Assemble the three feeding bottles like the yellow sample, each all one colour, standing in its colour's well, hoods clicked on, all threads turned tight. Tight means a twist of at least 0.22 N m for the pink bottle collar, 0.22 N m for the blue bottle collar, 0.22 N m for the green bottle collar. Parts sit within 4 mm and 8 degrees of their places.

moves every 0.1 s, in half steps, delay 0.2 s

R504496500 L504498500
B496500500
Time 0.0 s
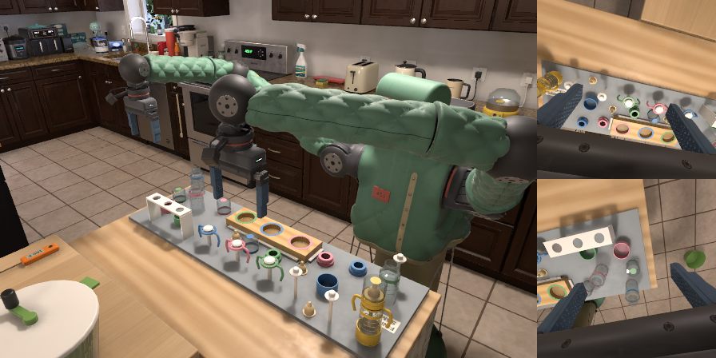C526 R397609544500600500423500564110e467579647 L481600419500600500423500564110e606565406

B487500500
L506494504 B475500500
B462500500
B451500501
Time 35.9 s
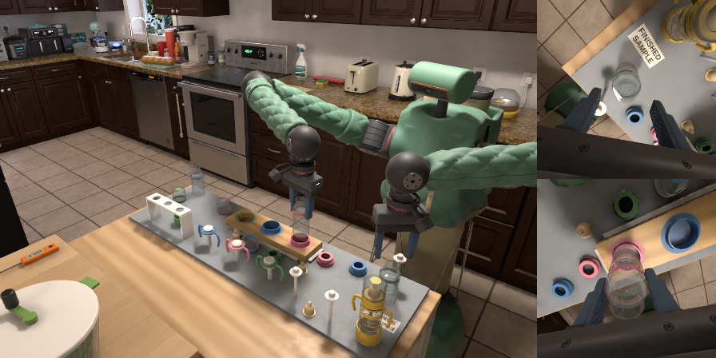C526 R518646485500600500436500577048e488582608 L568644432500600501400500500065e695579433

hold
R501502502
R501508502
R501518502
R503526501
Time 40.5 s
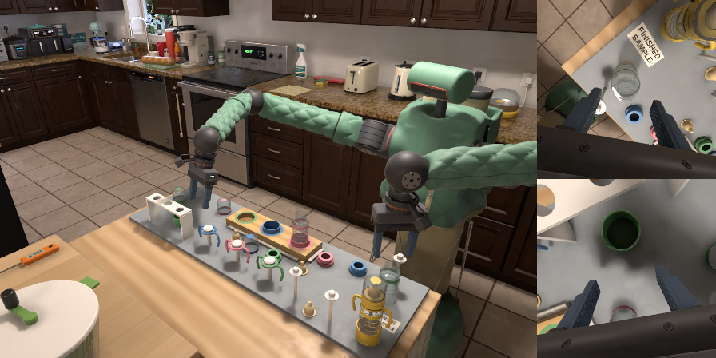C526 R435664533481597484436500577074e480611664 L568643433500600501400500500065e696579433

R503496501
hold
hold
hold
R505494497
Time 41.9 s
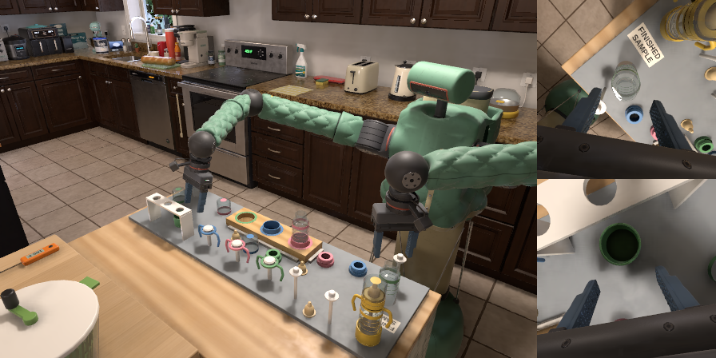C526 R430667530480597483436500576074e479611661 L568644433500600501400500500065e695579433

R476512478
R481508485
R492502493
hold
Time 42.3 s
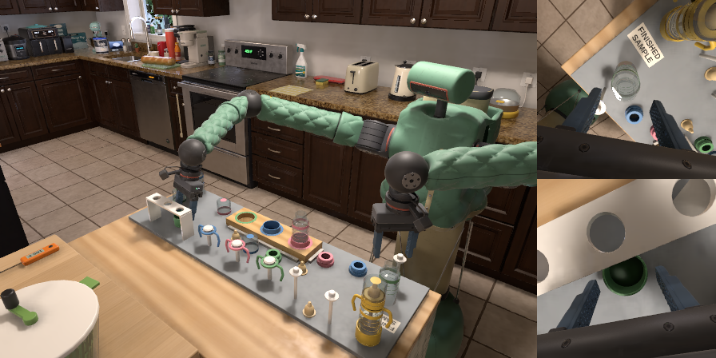C526 R424671524480597484436500577074e478610653 L568644433500600501400500500065e696579433

hold
R504496500500500500473
hold
R502496499
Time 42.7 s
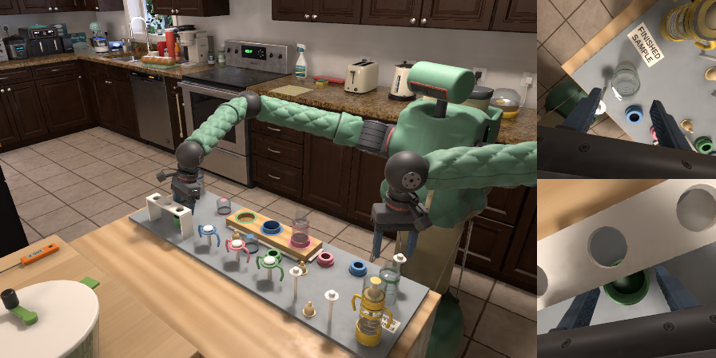C526 R422672523480597483436500576074e477611652 L568643433500600501400500500065e696579433

hold
hold
hold
R509492505
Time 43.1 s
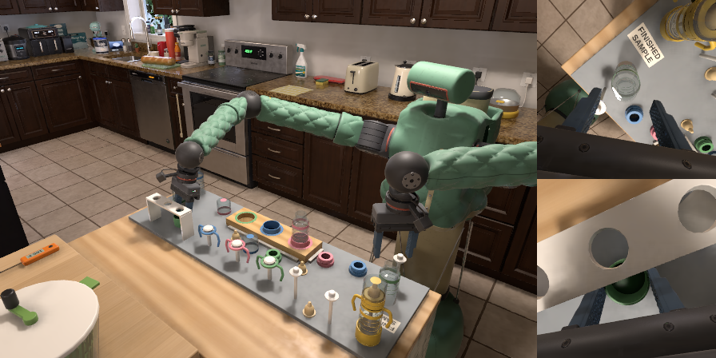C526 R422672523480597483435500576055e477611651 L568644433500600501400500500065e696579433

R517484512
R525476519
R532474525
R535478527
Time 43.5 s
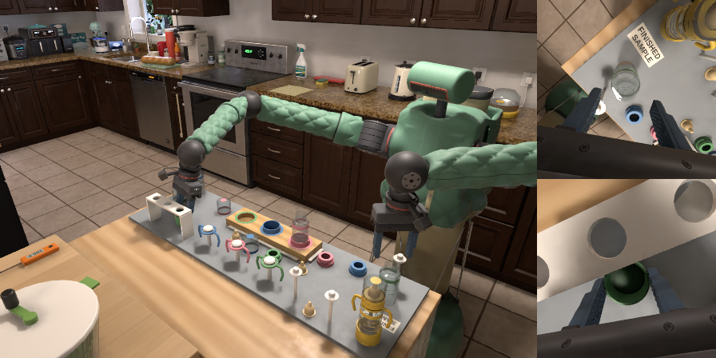C526 R424671525480597483436500577055e477611653 L568644433500600501400500500065e696579433

R536480529e505498520
R535480527
R532480525
R527478518
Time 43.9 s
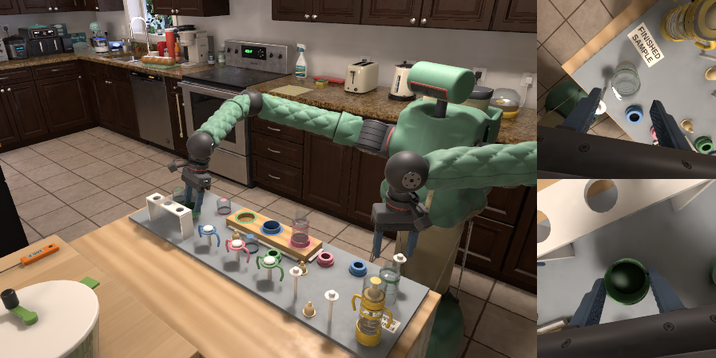C526 R431666531480597483436500576055e479611661 L568643433500600501400500500065e696579433

R517474507
R519468498
R532460489
R552460484e499480480
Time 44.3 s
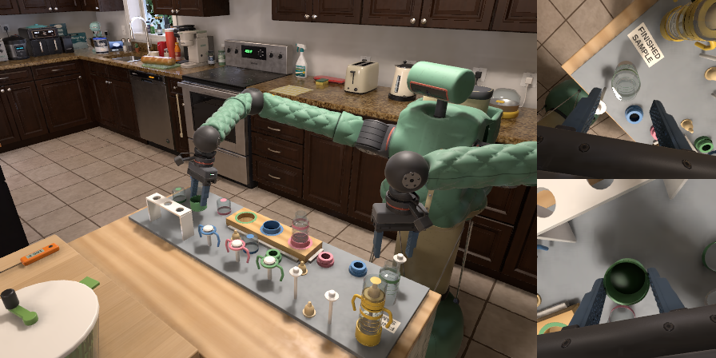C526 R435662533480597483436500576055e480611665 L568643433500600501400500500065e696579433

R572468479e500476478
R584478475e499480474
R586492472e497484470
R590500470e496484469
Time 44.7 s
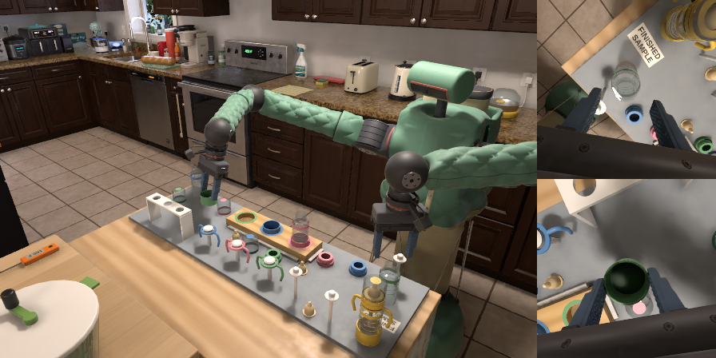C526 R447656530480597483436500576055e481607664 L568644433500600501400500500065e696579433

R591506472e496486464
R583506474e495488462
R569508478e495490467
R553508486e496492473
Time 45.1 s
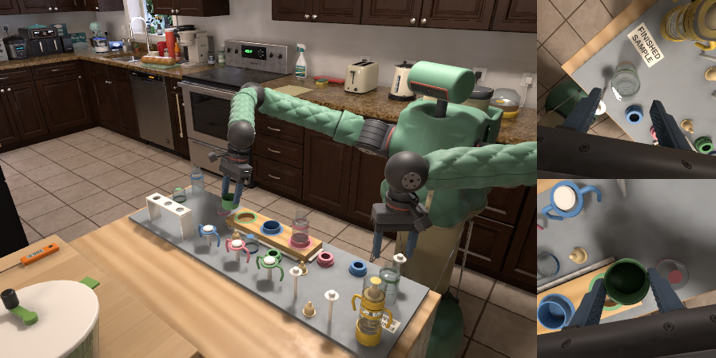C526 R466657524480597484436500577055e481604660 L568644433500600501400500500065e695579433

R536506492
R522500494
R512498497
hold
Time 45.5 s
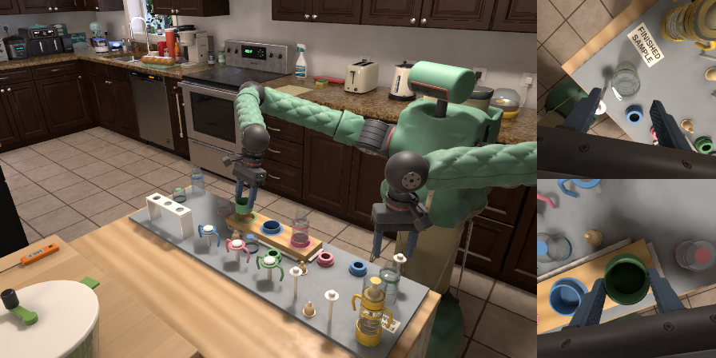C526 R475659521480597484436500576055e480602656 L568644433500600501400500500065e695579433

hold
hold
R502500499 L504512500
R502508499 L504528500
R504518498 L504544498
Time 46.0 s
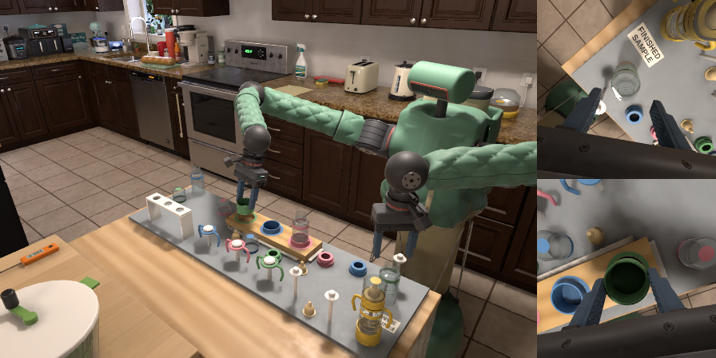C526 R476659520480597483436500576055e480602656 L568644433500600501400500500065e695579433

R504526500 L502552499
R503528501 L503552501e482522491
R504526503 L504546503
R504520503 L504536503
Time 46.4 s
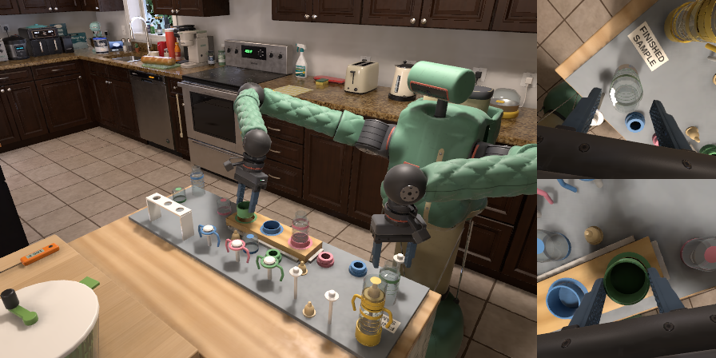C526 R476663520480597483436500576055e480603655 L568652432500600501400500500065e695583431

R503518501 L503526501
R503512501e498500486
R503508501 L504502498
hold
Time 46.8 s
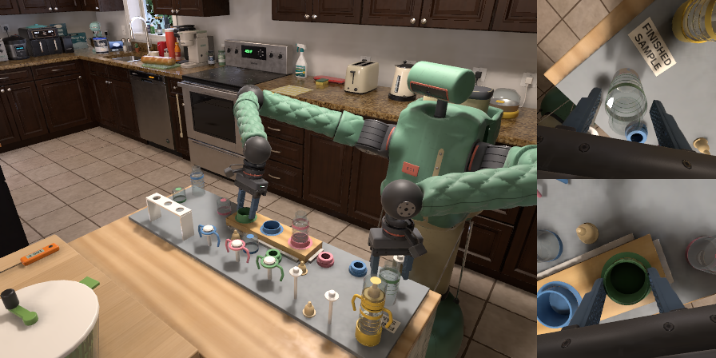C526 R476668520480597483435500576055e479606655 L568661433500600501400500500065e694586430

hold
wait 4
R503498501 L504498500
hold
hold
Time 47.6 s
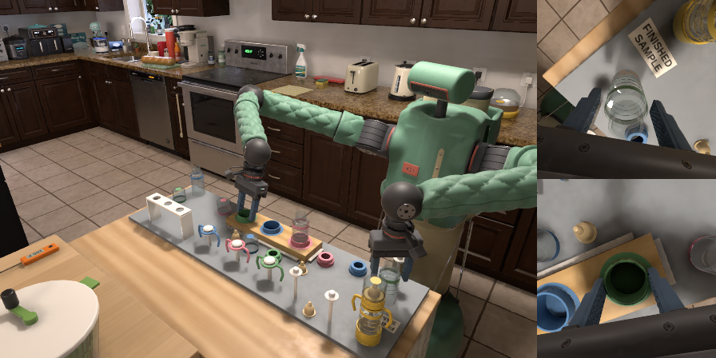C526 R476670520480597483436500576055e479605655 L568662432500600501400500500065e694586430

hold
R503498501500500500513 L503496501500500500475
hold
hold
hold
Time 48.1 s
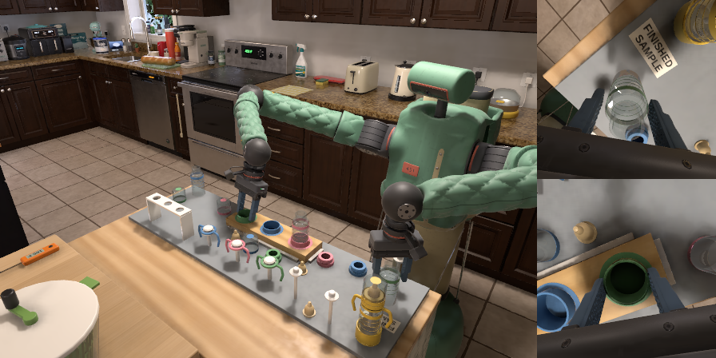C526 R476670520480597483435500576055e479605656 L568661432500600501400500500048e694586430

L502498499
hold
R502488499 L503490501
R501476502 L503476501
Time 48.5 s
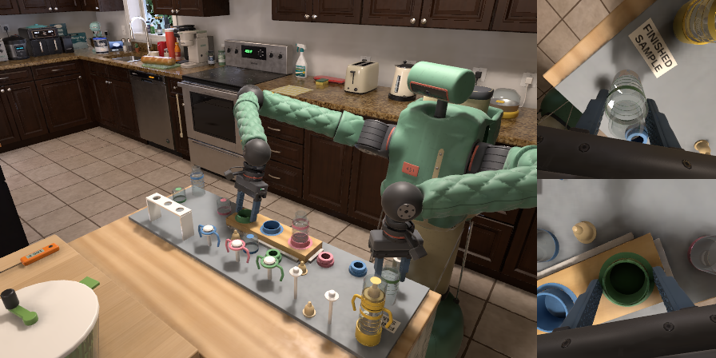C526 R476670520480597483436500576068e479606656 L568661432500600501400500500047e694586430

R497456508500502500500 L501456502
R489436519502504499500 L500432504e487478511
R477428531503506496500 L493416512e481468516
R464428546505508496500 L482406522e469466519
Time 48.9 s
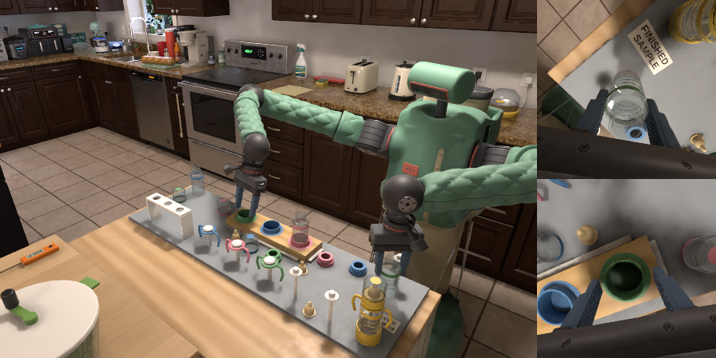C526 R475664521480597484436500577068e480605656 L568655432500600501400500500047e695585431

R450436557504510494500 L469410533e455468522
R443448565505512493500 L455420544e442470523
R439460572507514492500 L445436556e430472525
R438470574507514492500 L436452564e419478526
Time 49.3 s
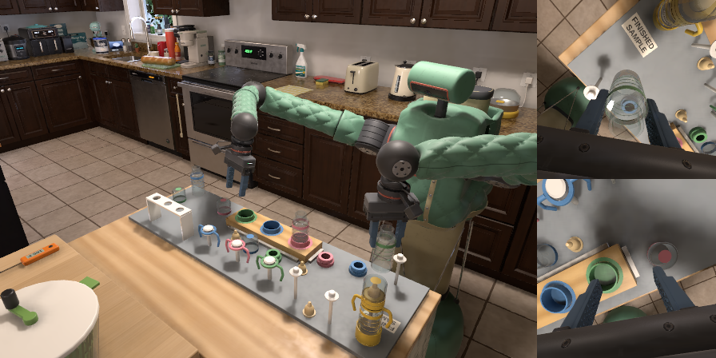C526 R466650532484598487441501581068e482604664 L563637438500600500400500500047e691576435

R437474577507514492500 L432466571e413484526
R437476577505514493500 L427478575e407488529
R437476577505514491500 L425484576e405492533
R437478577505514491500 L425488576e406496534
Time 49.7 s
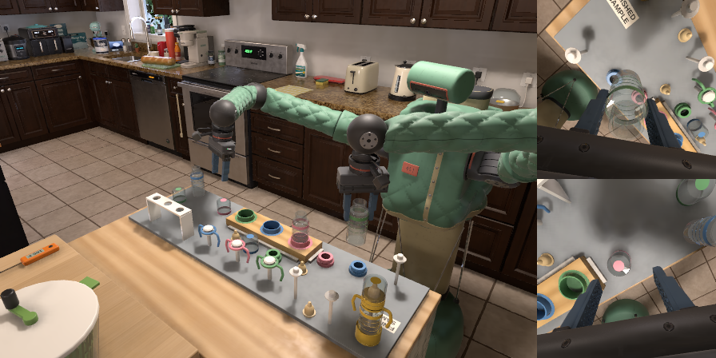C526 R452645547489599493450500586068e483607673 L548628452500600500400500500047e677570441

R438482574506514490500 L427490575e405498537
R436486575507514492500 L424492577e400500541
R444494567505512493500 L424492577e399504544
R455504555504510494500 L423490579e401506548
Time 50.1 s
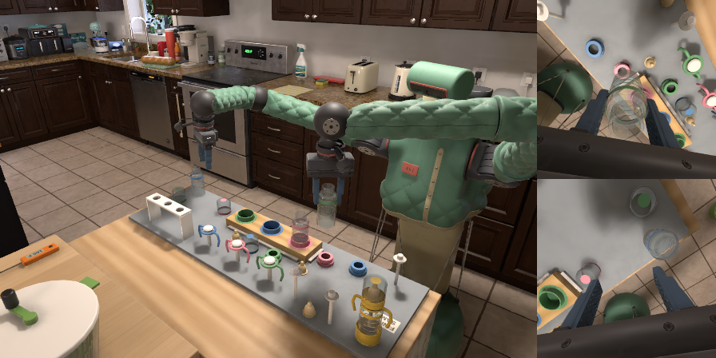C526 R437641563496600497459501591068e485611680 L531626468500600500400500500047e660567449

R472508538503508496500 L424490577e403508551
R485508520 L424490577e401512557
R497504508500502500500 L427490575e403514558
L427490575e403518562
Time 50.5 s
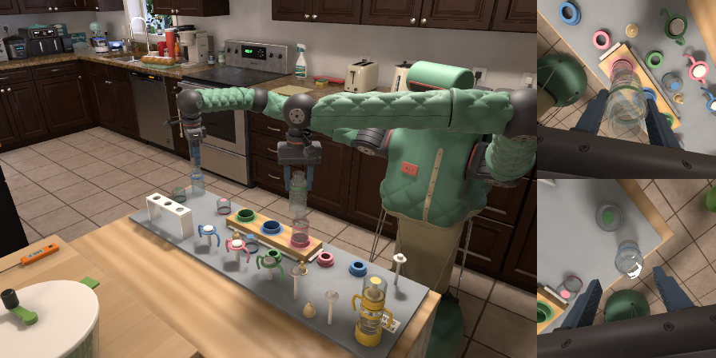C526 R428643574500600500465500594068e486614684 L514625484500600501400500500047e641565459

L425492576e401522567
L424498577e402526574
L426508578
L431520573
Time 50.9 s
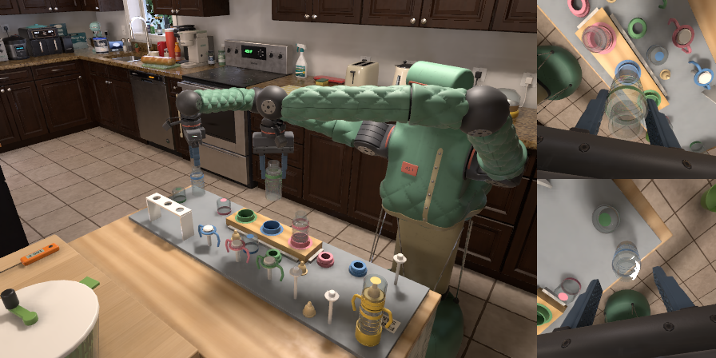C526 R428644574500600500466500594068e486615684 L497624500500600501400500500047e624567471

L436538564
L446556555
L464566540e440550538
L479568526
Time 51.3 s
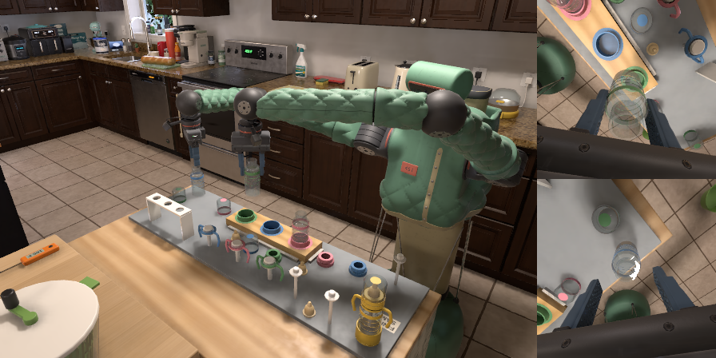C526 R428644574500600500466500594068e486614684 L482630515500600501400500500047e608572484

L491552513
L496538506
L499518503
L501508502
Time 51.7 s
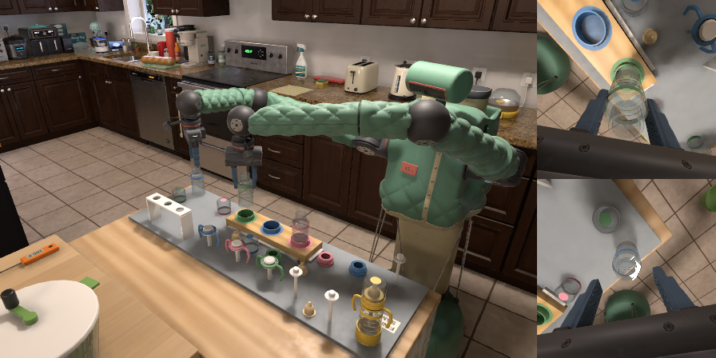C526 R428644574500600500466500594068e486614684 L477644520500600500400500500047e601579487

hold
L504498500
hold
hold
hold
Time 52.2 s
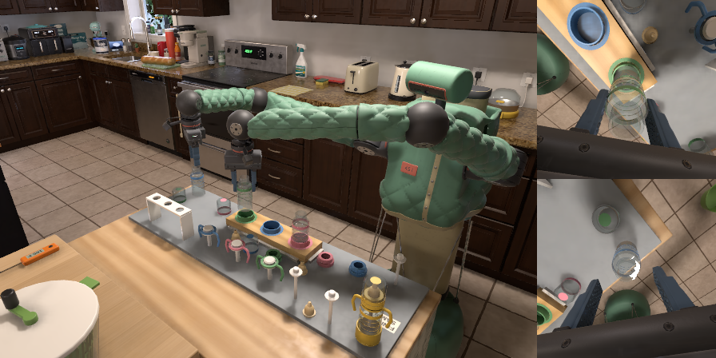C526 R428644574500600500466500594068e486614684 L476646520500600501400500500047e600580487

hold
R503510501 L503502501
R503526501 L503508501
R503542501 L503516501
R504548500 L502520499
R504552500e496510495 L504522498
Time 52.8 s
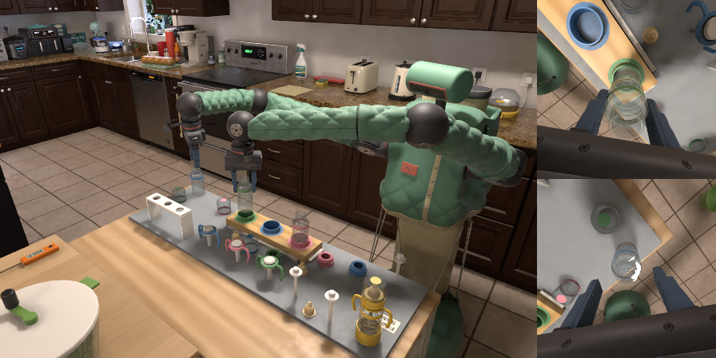C526 R428647574500600500466500594068e486616684 L476647520500600501400500500047e600581487

R504546498 L504520500
R504534500 L504518500
R503524501 L504518500
R503510501 L503518501
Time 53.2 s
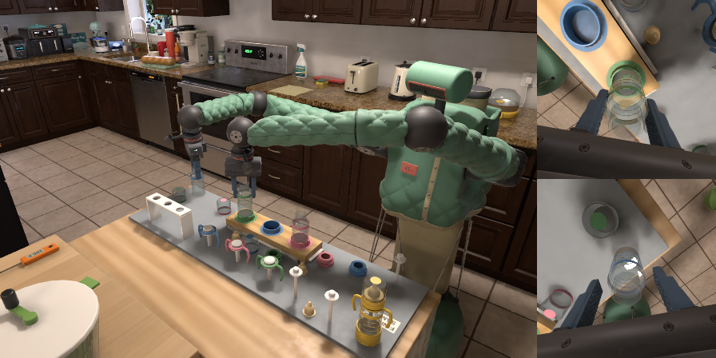C526 R428658574500600500466500594068e486618686 L476652520500600501400500500047e599583486

L503516501
L504512500
L504506500
hold
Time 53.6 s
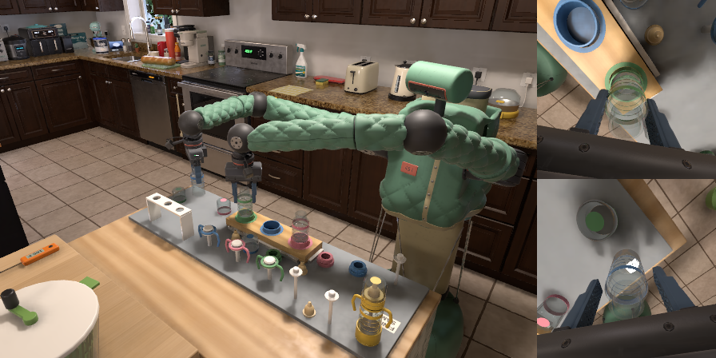C526 R428661574500600500466500594068e486620686 L476657520500600500400500500047e598585485

L503498501
Le483514515
hold
hold
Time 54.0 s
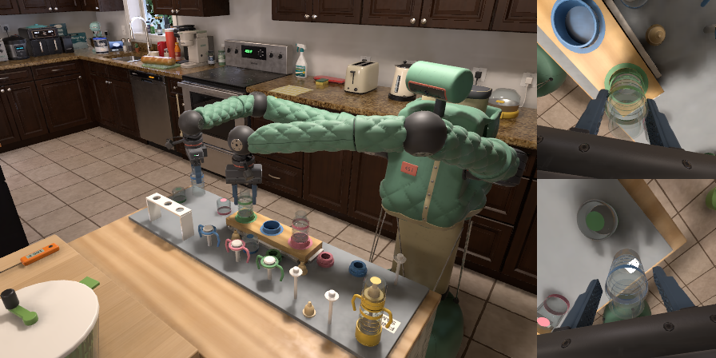C526 R428661574500600500466500594068e486620686 L476658520500600501400500500047e598585485

hold
hold
hold
L504496500
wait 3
R504496500500500500472 L504496500500500500515
hold
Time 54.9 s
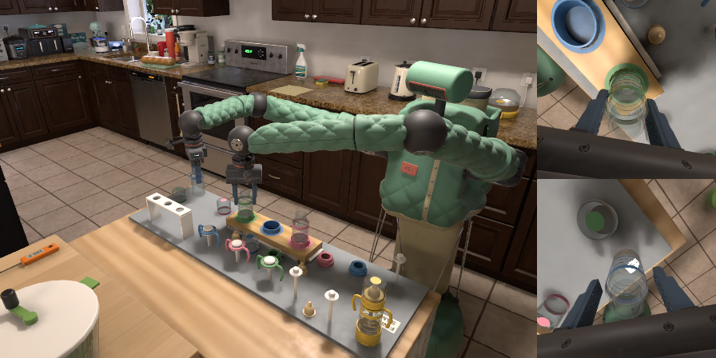C526 R428661574500600500466500594068e486620686 L476658520500600501400500500047e599585485

hold
hold
L502496499
hold
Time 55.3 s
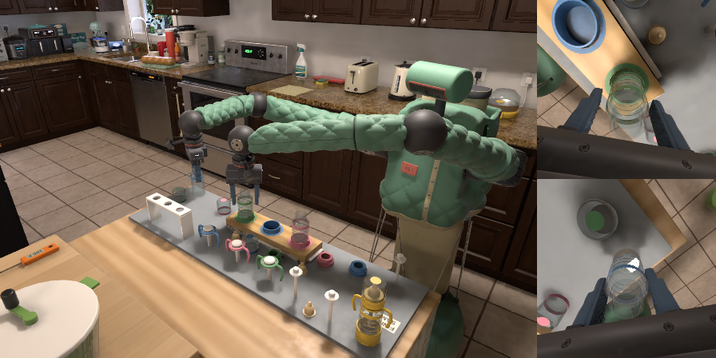C526 R428661574500600500466500594048e486620686 L476658520500600501400500500062e599585485

R503488501 L503490501
R504476498 L504476500
R507456497 L505454497
R514436491 L506432490
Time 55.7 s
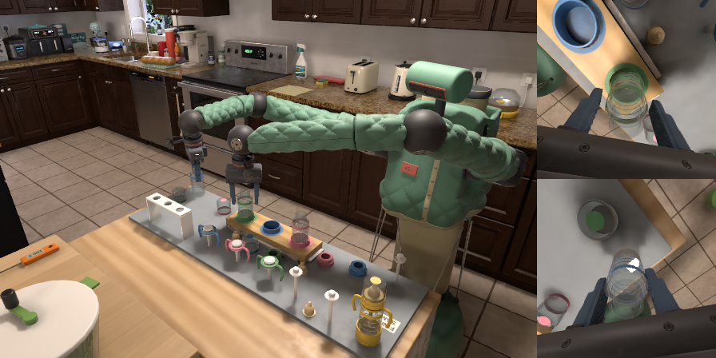C526 R428660574500600500466500594048e486620686 L476657520500600501400500500062e599585485

R520422482e495464471 L513420476500498500500
R530416470 L519418460500496500500
R542418458 L527432440500496500500e515488490
R553432448 L532456424500496500500e518494478
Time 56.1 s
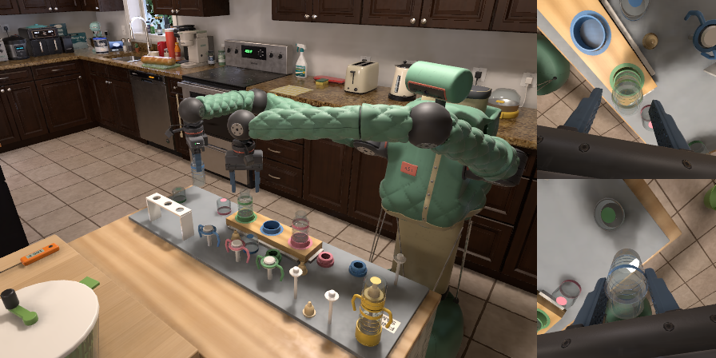C526 R431647571500600500466501594048e486616684 L478643517500600501400500499062e601580486

R560444440 L534484413500494500500e521508465
R568454434 L535506408500494500500
R573466430 L537520407500494500500
R574472427e493462444 L539526406500494500500
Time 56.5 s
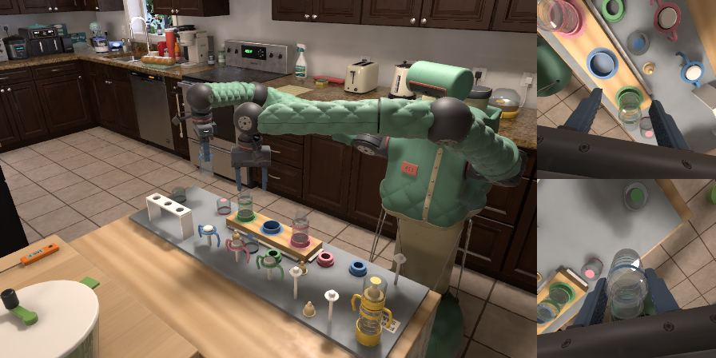C526 R442634560500600500466500594048e485607677 L484636500500600501400500495062e609575479

R574476427e496458440 L538528408500492500500
R577476425 L538528408498492501500
R576478428 L538530408498494501500e518530463
R575478426 L538530408500494500500e516532464
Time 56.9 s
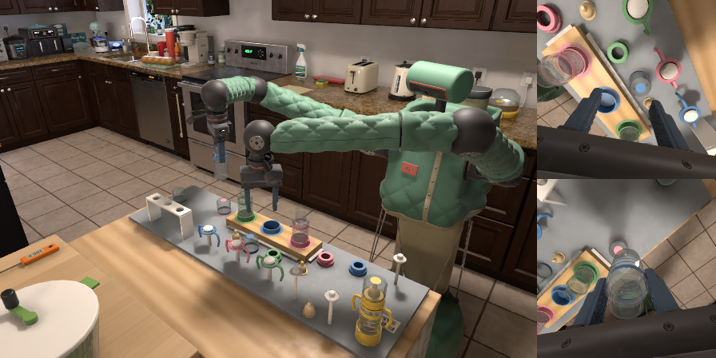C526 R457629544500600500466500594048e484598667 L491642480500600501400500490062e618578467

R574478427 L537530411500494500500e514534464
R575478424 L536532409500494500500e514536464
R577482425 L533530417500494500500
R575490426e504470420 L528526433
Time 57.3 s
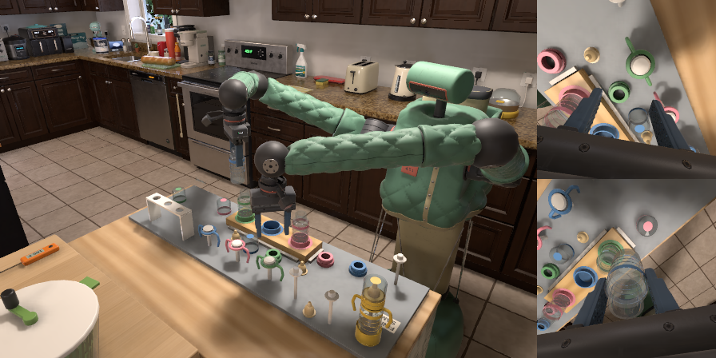C526 R472625528500600500466500594048e484591654 L499650461500600501401500486062e626582458

R573504430e504476420 L521520452500496500500
R568520434e501486424 L512510474
R559542443e496500431 L507502488
R549562454e492510442 L505498496498500501500
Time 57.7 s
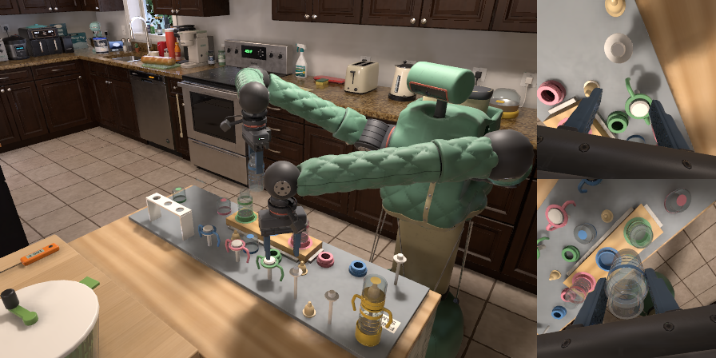C526 R488625513500600500466500594048e486583640 L504655448500600501402500483062e631586452

R534570468e489520454
R522566481e488524466
R514552491e490524474
R509536496e492518479
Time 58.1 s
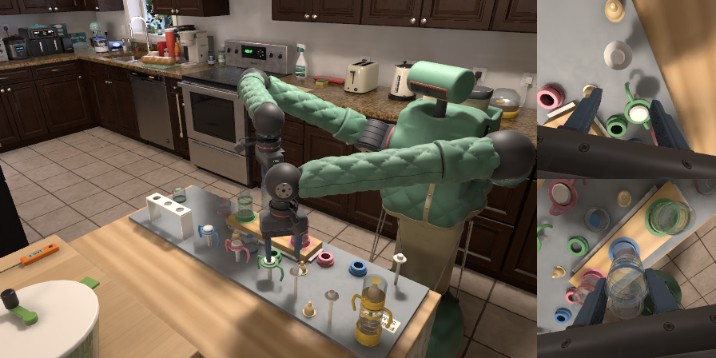C526 R496638504500600500466500594048e485583630 L504656446499600500402500483062e631586451

R506520499
R504506500 L503496501
hold
hold
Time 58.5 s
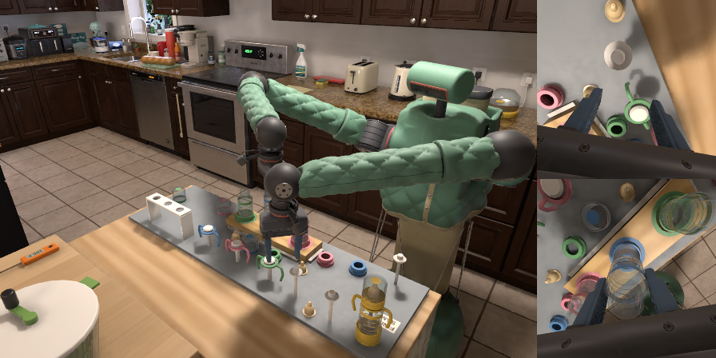C526 R497646503500600500466500594048e484586629 L504656446500600500402500483062e632586451

hold
R500502500
R500508500
R500516500
R503520501
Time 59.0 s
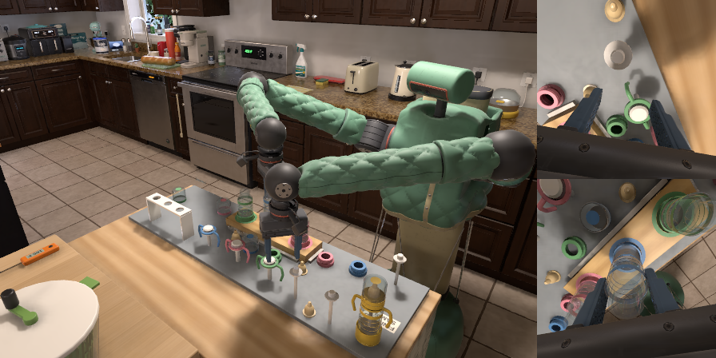C526 R497647502500600500466500594048e484586629 L504656447499600500402500483062e631586451

R503520501
R503518501
R503518501
R504520500
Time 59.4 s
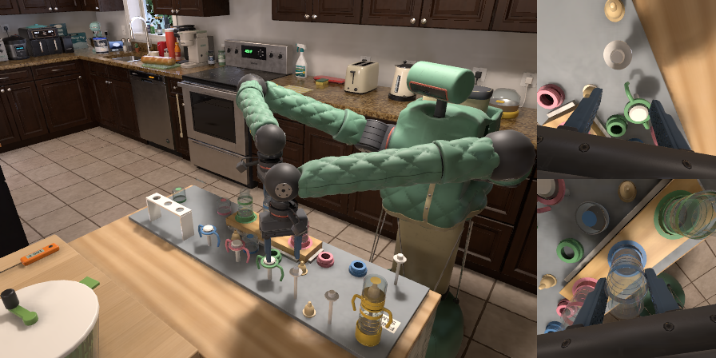C526 R497651503500600500466500594048e483588628 L504656447500600500402500483062e631586451

R504518498
R504516500
R503512501e498506486
R503506501
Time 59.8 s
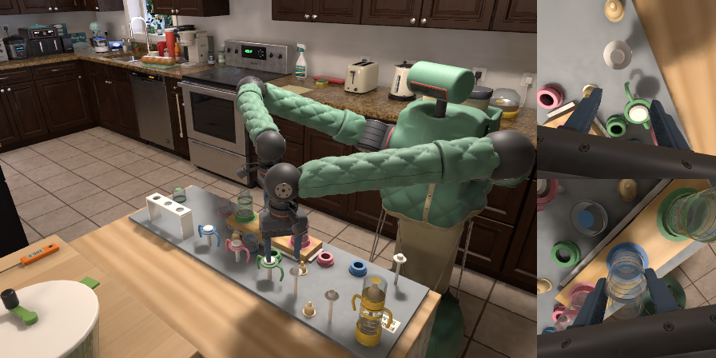C526 R497656502500600500466500594048e482590628 L504656447500600500402500483062e631586451

hold
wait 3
R503498501500500500514
hold
hold
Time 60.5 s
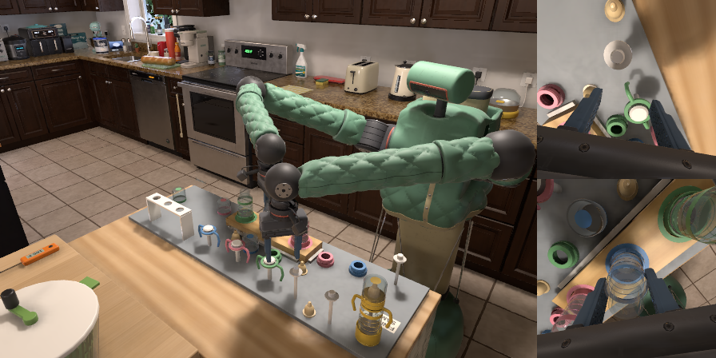C526 R497658503500600500466500594048e482590628 L504656447500600500402500483062e631586451

hold
R504494500
R504482500
R502464499
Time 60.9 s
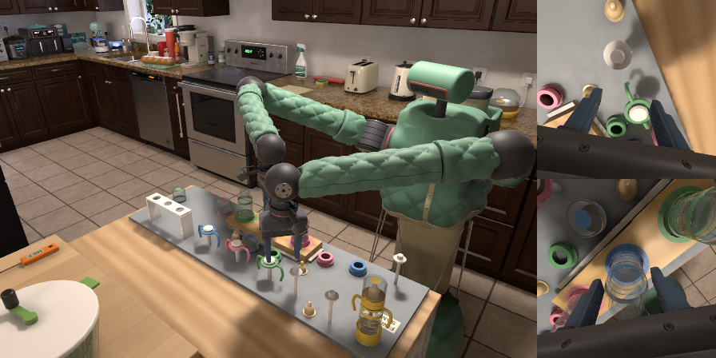C526 R497658503500600500466500594062e482591628 L504656447500600500402500483062e631586451

R496440502
R491422504e510480493
R474412506500502500500e510478497
R456414510500504500503e508484498
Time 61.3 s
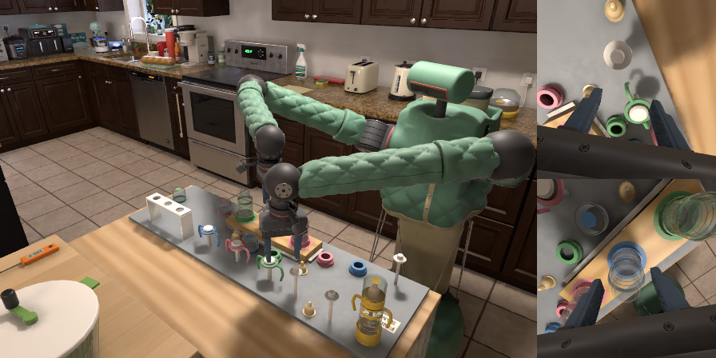C526 R496649503500600500466500594062e483589628 L504656447500600500402500483062e631586451

R432432515500504500500e501496502
R418458519501506502500e496508502 L501498502
R406482521501506502500e492516497 L493498508
R401502521501506502500e490524498 L481498520
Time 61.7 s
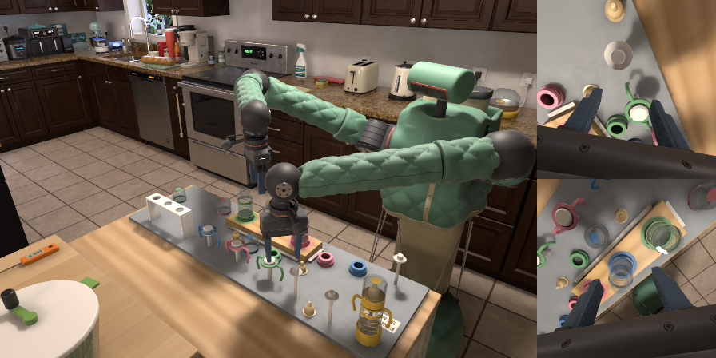C526 R485634505501600500468501595065e485584632 L504656447499600500402500483062e631586451

R399514522500506500500e488526494 L464496535
R402518523500506500500e488528493 L450496548
R400520524501508502500e488528488 L437496559
R402524523501508502500e488528484 L430496562
